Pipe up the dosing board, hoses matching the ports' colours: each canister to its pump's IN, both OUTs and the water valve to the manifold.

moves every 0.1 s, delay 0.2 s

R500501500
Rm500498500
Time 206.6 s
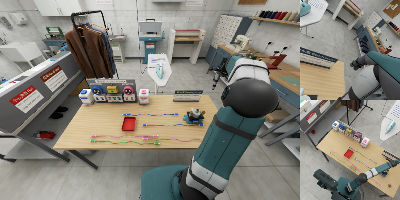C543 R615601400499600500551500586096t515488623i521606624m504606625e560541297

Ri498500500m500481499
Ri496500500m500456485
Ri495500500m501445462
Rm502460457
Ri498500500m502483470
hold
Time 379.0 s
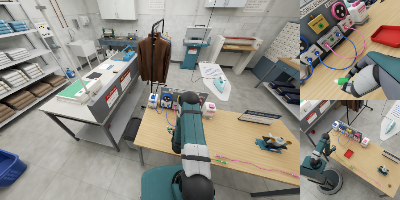C543 R544701371448542574584540536004t516534624i516560626m507545563e549587343

R518496541494513513500
R524501541494514513500
R529505541495515512500
R533507540495515511500
R538510539495515510500
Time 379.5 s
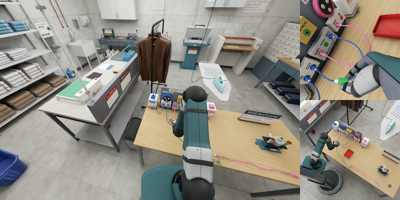C543 R553698394457537582575565511004t516534624i516560626m507545563e551574336

R540511538496515510500
R541512537496515509500
R540511537496514509500
R535513535497511507500
R528515533498508504500
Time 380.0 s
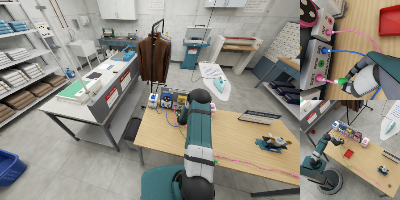C543 R573703414472537589562577487004t516534624i516560626m507545563e559581338

R518517527499504502500
R510515521
R505510511
R502504504
hold
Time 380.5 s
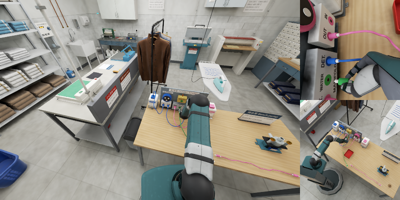C543 R581710427477538590558579481004t516534624i516560626m507545563e562592342

hold
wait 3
R501500504499500501500t503522491i503479491
R502499509497500501500t505532485i506469484m500500501
R502499510496500501500t505534484i507467483
R501499508497500501500t505534483i507466482m499500500
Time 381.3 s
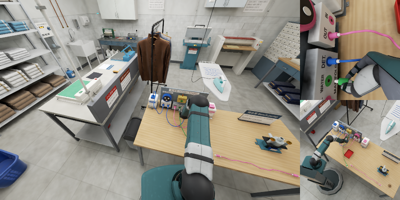C543 R582710428477538590558579480003t516534624i515560625m507545563e562593342

R500500505498501501500
R500500502
hold
hold
hold
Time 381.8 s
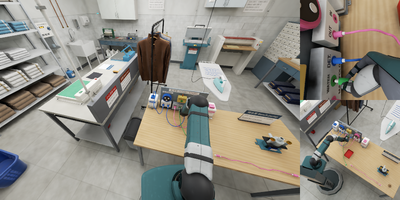C543 R582709431477541588556580477003t516535624i516560625m506545563e562593342

R501501501
R501501503
R501501505
R501501505
R501501504
hold
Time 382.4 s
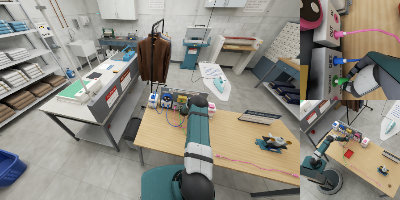C543 R583709432477541588556580477003t516535624i516560625m506545563e562594342

hold
R501501502t504534484i507465482
R501501504
R501500506
R501499507
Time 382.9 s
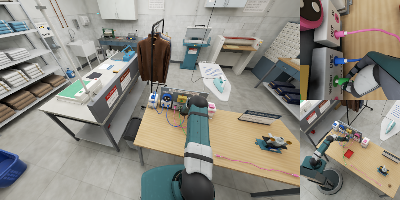C543 R583709433477542588556579477003t515535624i516560626m506545563e562594343

R501499508t505532485i507465482
R501499509
R501499509
hold
hold
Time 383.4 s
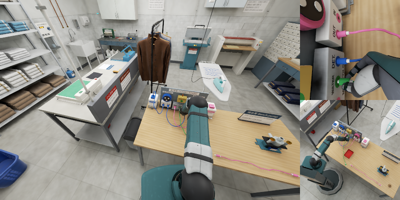C543 R583709434477542588556580476002t513536624i515560626m506545563e562595343

hold
R500498509t507536482i508462479
R500497512501499499500t507537481i508461478
R500496515
R501496517
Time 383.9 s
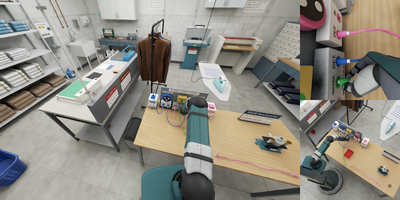C543 R584709435477542588556580476002t513536623i515561626m506545563e562595343

R501496518
R500496519
hold
R498498515
Rt515533483i508460477
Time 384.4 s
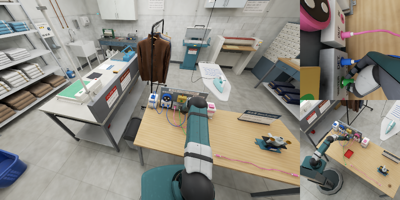C543 R584708438477543587556579476000t505540622i516561626m506545563e562596344

hold
R498499513t514530485i507462479
R499500506t514527489i506465483
R500501500502500499500t514524490i506468485
R500501499t513522492i505470487
Rt513522492i505472488
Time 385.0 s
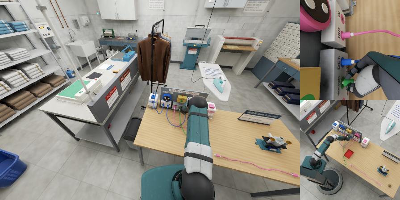C543 R585708436477542588556579476000t504539622i516559626m506545563e563595343

Ri504473488
Rt513522493i505474489
Rt512522492i504475489
Rt511514496i502482493m500500502
Rt510500500i500497498m500499507
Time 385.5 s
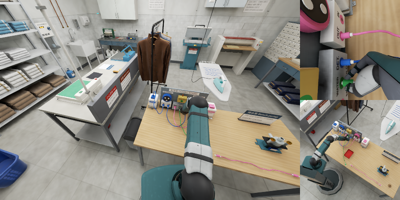C543 R585708436478542588556579477000t505538623i516559626m506545563e563595343

R500500502t509490501i498507499
R500502501t505488501i499509499
R498504497t502489501i499510500m500500502
R496505492501500500500t500495500i499508500m500500502
R495506489t500499500i499507500m500500502
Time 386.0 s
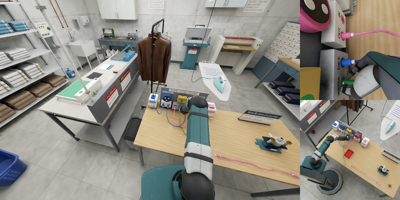C543 R585708436477541588557579477012t515527624i516564625m506544570e563595343

R495506488501499499500m500500502
R495505490502499499500m500500502
R496504492m500500502
R497503495
Ri500499501m500499501
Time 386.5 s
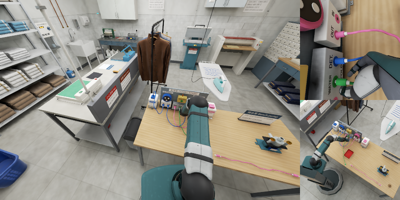C543 R583710432477540589558579480017t515526624i515571625m506544573e562594343

Ri500498501
Ri500497500
Ri500497500
Rt500505500i500492500
Rt500503500i500495500
Rt501512497i502487496m500500498
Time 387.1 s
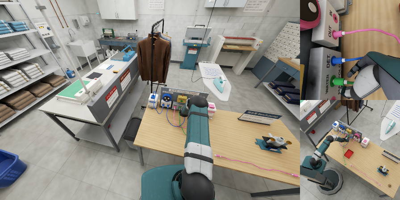C543 R582710431477540589557579480013t515527624i515567626m506543574e562594343

Rt500504500i501493500m500501500
Ri500497501
Rt499499501i499505501
Rt499502501m500500501
Rt500505499i501492498
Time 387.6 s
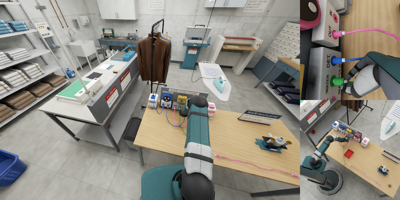C543 R582710431477539589557579480004t515533624i516559626m506544574e562594343

Rt502516494i504479493m500499497
Ri503481494
Rt502515494i502483493m500500497
Ri502483493m500500497
Rt502509497i502489496m500500497
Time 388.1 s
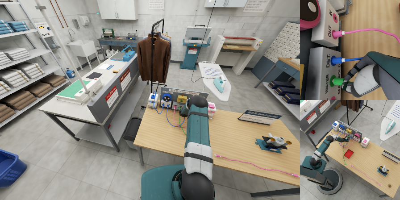C543 R582710431477540589557579480000t515536623i516555625m506543571e562594343

Rt501508498i501491497m500500497
Rt501507498i501491497m500500497
R500500501t501509498m500500497
R501499503t502513496i503486495m500500497
R501497507t502515495i503484494m500500497
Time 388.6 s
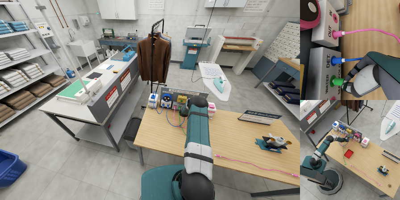C543 R582710431477540589557579480000t515535624i516555625m506544567e562594343

R501497509t503518493i503480492m500501498
R501497511t503521492i503477490m500501498
R501498511t504524490i504475488
Rt505527488i506472485
R501498510t505528487i506471484
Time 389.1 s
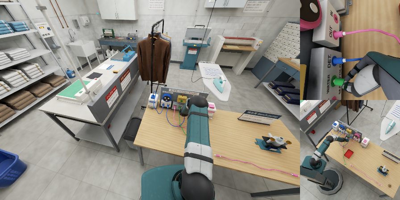C543 R582709432477540588557579479000t513537624i516554625m506545563e562594343

Rt505528487i506470484
hold
R502497512
R503496514
R503496515
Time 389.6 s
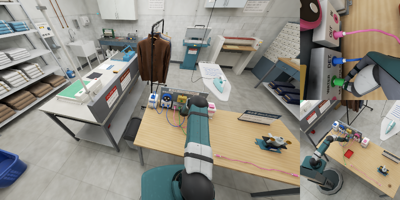C543 R583709432477541588557579478000t513537623i516554625m506545563e562594343

R502496516
R501497513
hold
hold
hold
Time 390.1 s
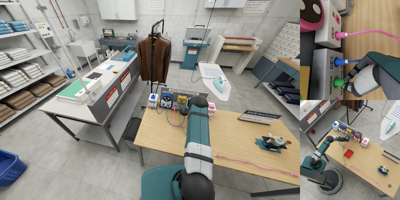C543 R584709433477541588557579478000t512538623i516554625m506545563e563594343

R500499506t505522491i505476489
R500501500t505517494i504481492
R499502498t504513496i503484494
R499501497t503511497i502487495
Rt502510497i502489496
Rt502508498i502490497
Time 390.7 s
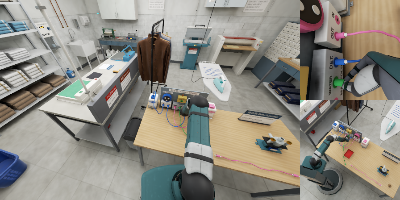C543 R583709432477540589557579479000t514537624i516554626m506545563e562594342

Ri502491497
Rt501507498i501491497
Rt501506498i501492497
Rt500502499i500497499m500500502
R500500499500500500500t500494500i499507500m500499507
R503497495500501500500t500488500i499514499
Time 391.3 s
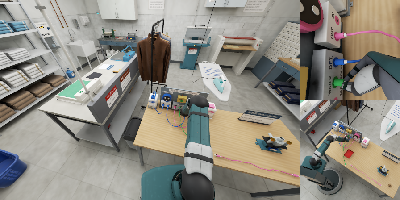C543 R583709431477540589558579480000t515536624i517555626m506545563e562594342

R506492490t500488500i499514499m500499508
R506484483500502500500t500493500
R504477478i499506500
R505474471499499497500m500500502
R508476466498495494500i500500501
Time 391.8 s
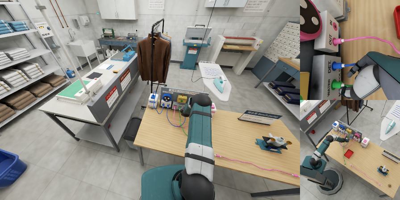C543 R585702425479540589557579478017t515525624i515570625m507543573e563585339

R514484464497492490500i500499500
R518492465496489488500
R519498466495488487500i500499500
R519500467494488487500
R518501468494488487500
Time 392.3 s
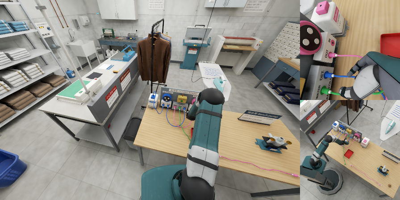C543 R592695407474549583573567484017t515524624i515570625m507543574e568573331

R518502468494487487500
R517503467493487487500
R516503468493488487500
R515503467493488487500
R514504467492488488500
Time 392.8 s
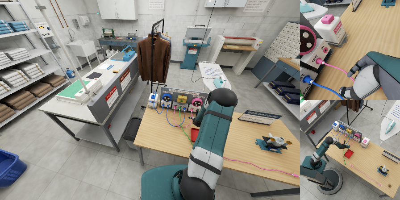C543 R601696390470564570589546495017t515524624i515570626m507543574e574569325

R514504467492488488500
R513504467492488488500
R512504466491487488500
R511504466491487488500
R510503465491488488500
